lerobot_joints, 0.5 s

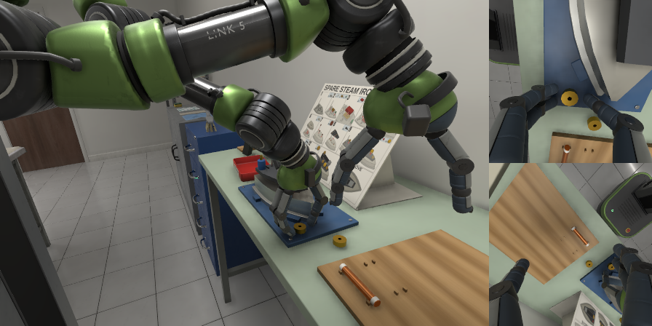R joints 11 0 101 -20 -66 -149, 511 -342 173, 0 0 -100, -77 64 0, 126, tips 0 -72 145, 12 71 147, -12 71 146. L joints -48 27 40 -42 -46 -107, 486 -155 30, 0 0 -100, 100 1 0, 37, tips 0 28 145, 12 -26 147, -12 -26 147. Torso joints 820. Base. Camera 235 -558 344, 31 89 -35, 93 -35 -8
{"right_j1.pos": 11.2, "right_j2.pos": 0.2, "right_j3.pos": 101.3, "right_j4.pos": -19.8, "right_j5.pos": -66.5, "right_j6.pos": -148.9, "right_grip.pos": 100, "right_thumb_x.pos": 0.0, "right_thumb_y.pos": -72.3, "right_thumb_z.pos": 145.1, "right_index_x.pos": 11.5, "right_index_y.pos": 70.8, "right_index_z.pos": 146.7, "right_middle_x.pos": -11.5, "right_middle_y.pos": 70.9, "right_middle_z.pos": 146.4, "left_j1.pos": -48.5, "left_j2.pos": 26.6, "left_j3.pos": 40.3, "left_j4.pos": -42.4, "left_j5.pos": -46.3, "left_j6.pos": -106.7, "left_grip.pos": 29, "left_thumb_x.pos": 0.0, "left_thumb_y.pos": 27.6, "left_thumb_z.pos": 145.0, "left_index_x.pos": 11.5, "left_index_y.pos": -26.3, "left_index_z.pos": 146.6, "left_middle_x.pos": -11.5, "left_middle_y.pos": -26.3, "left_middle_z.pos": 146.6, "t1.pos": 819.8, "forward.pos": 0.0, "left.pos": 0.0, "turn_left.pos": 0.0}

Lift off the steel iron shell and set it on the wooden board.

{"right_j1.pos": 11.2, "right_j2.pos": 0.2, "right_j3.pos": 101.3, "right_j4.pos": -19.8, "right_j5.pos": -66.4, "right_j6.pos": -148.9, "right_grip.pos": 100, "right_thumb_x.pos": 0.0, "right_thumb_y.pos": -71.8, "right_thumb_z.pos": 145.0, "right_index_x.pos": 11.5, "right_index_y.pos": 71.4, "right_index_z.pos": 146.4, "right_middle_x.pos": -11.5, "right_middle_y.pos": 71.3, "right_middle_z.pos": 146.3, "left_j1.pos": -48.8, "left_j2.pos": 21.0, "left_j3.pos": 61.5, "left_j4.pos": -36.4, "left_j5.pos": -61.2, "left_j6.pos": -114.8, "left_grip.pos": 29, "left_thumb_x.pos": 0.0, "left_thumb_y.pos": 27.7, "left_thumb_z.pos": 144.9, "left_index_x.pos": 11.5, "left_index_y.pos": -25.8, "left_index_z.pos": 146.9, "left_middle_x.pos": -11.5, "left_middle_y.pos": -26.4, "left_middle_z.pos": 146.5, "t1.pos": 819.8, "forward.pos": -0.1, "left.pos": 0.0, "turn_left.pos": 0.0}
